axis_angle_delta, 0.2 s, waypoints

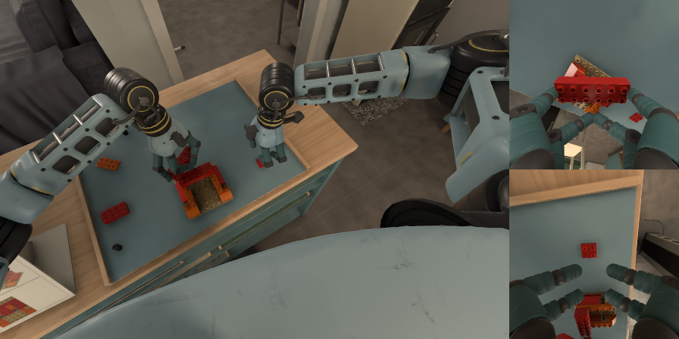R 410 -146 915, -1 10 -99, -100 -9 0, 27, tips 19 -21 109, 19 22 109, -19 21 109, -19 -21 109. L 433 50 939, -14 -14 -98, 69 -72 0, 88, tips 19 50 131, 19 -55 131, -19 -6 124, -19 5 124. Base. Head -19 63. Camera 114 -21 1446, 43 -15 -89, -33 -95 0

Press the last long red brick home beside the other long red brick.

right position: 0.0 0.0 0.0; gripper: 2.6; thumb: 0.0 0.0 0.0; index: 0.0 0.0 0.0; middle: 0.0 -0.1 0.0; ring: 0.0 0.1 0.0
left position: -4.2 -1.4 0.0; rotation: 0.01 0.02 -1.00 24.7; gripper: 7.4; thumb: 0.0 -3.5 -0.5; index: 0.0 5.6 -1.1; middle: 0.0 0.9 -0.5; ring: 0.0 -0.8 -0.4
base: 0.0 0.0 0.0
